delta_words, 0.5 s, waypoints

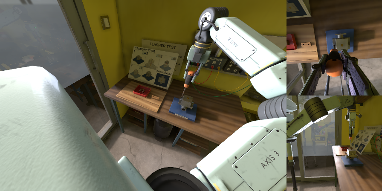R 255 286 449, 0 100 1, 85 0 -53, 31. Base. Camera 1352, 0 69 72, 100 0 0

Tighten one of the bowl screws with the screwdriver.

R left 2 ccw 70 close 9 B500500500
